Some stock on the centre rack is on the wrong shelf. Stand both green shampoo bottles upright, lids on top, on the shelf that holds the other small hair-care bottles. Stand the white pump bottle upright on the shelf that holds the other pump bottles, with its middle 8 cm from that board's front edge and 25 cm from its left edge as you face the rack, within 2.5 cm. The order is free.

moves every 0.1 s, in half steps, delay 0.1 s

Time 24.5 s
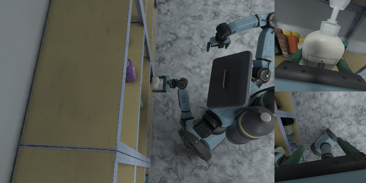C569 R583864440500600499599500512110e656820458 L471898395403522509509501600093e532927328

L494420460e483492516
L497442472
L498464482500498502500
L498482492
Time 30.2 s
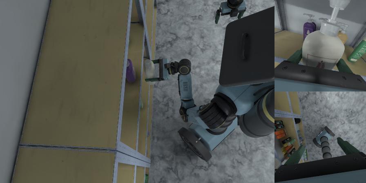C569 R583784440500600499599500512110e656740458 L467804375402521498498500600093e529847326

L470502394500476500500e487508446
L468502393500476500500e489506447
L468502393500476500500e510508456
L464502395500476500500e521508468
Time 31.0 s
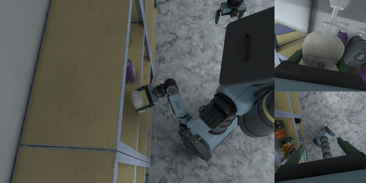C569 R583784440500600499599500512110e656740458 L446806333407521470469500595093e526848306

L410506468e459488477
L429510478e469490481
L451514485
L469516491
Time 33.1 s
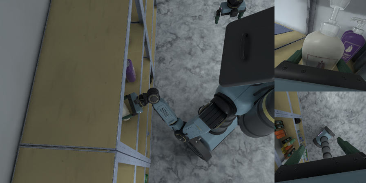C569 R583784440500600499599500512110e656740458 L427813327407521469469500595093e520846301

L502506501
L500498500
L500498500
hold
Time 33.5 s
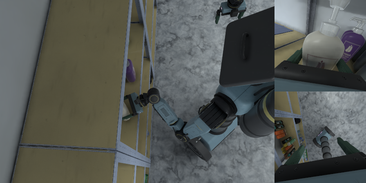C569 R583784440500600499599500512110e656740458 L427813327407521470469500595093e520847301

hold
hold
hold
L500500500500500500517
hold
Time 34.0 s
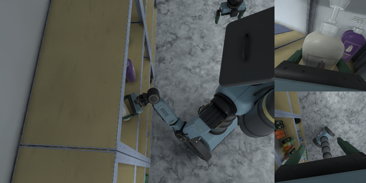C569 R583784440500600499599500512110e656740458 L427813327407521470469500595098e520847301

hold
hold
hold
L500500500
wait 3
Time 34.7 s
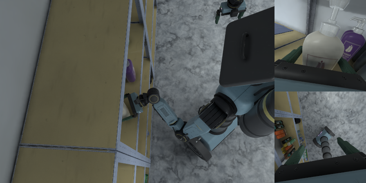C569 R583784440500600499599500512110e656740458 L428813327407521469469500595110e520847301

hold
L500502500
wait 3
L511500503
L527498508
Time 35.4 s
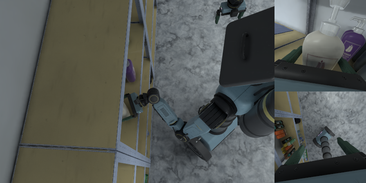C569 R583784440500600499599500512110e656740458 L428813327407521469469500595110e521847301

L549496515
L569496522
L584496533e543512516
L585494543500502500500e541510523
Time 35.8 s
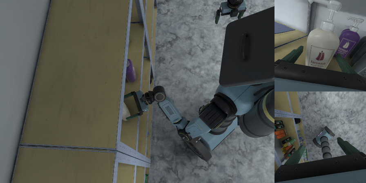C569 R583784440500600499599500512110e656740458 L438813330407521470469500595110e526849303

L566496566500508500500e527506535
L544496588500514500496e513502544
L529496602500518500500e503498553
L522496606500518500496e499496554
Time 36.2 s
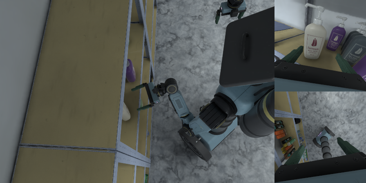C569 R583784440500600499599500512110e656740458 L452812344405521475474500597108e532850310

L519496604500518500500
L519496604500520500500
L520496606500520500500
L520496606500518500496
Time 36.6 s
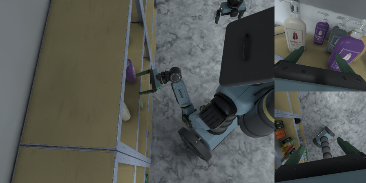C569 R583784440500600499599500512110e656740458 L457811370403521490490500599104e533848325

L519496604500518500500e495486548
L519496604500520500500e493484547
L519498604500520500500e497482548
L521498604500520500496e500480549
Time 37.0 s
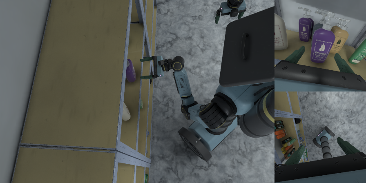C569 R583784440500600499599500512110e656740458 L461810393402521503504500600100e532844337

L522496606500520500500e499478548
L521496604502520500500e500474549
L521496604502520500500e499472548
L521498602500518500497e499470548
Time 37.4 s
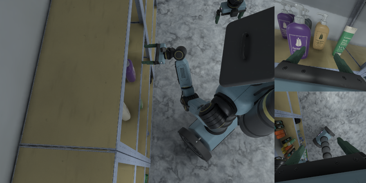C569 R583784440500600499599500512110e656740458 L466809416404521517518500598096e532839348

L519498596500518500500e499470546
L519496586500516500500e499472539
L513498561500512500500
L507500535500508500500
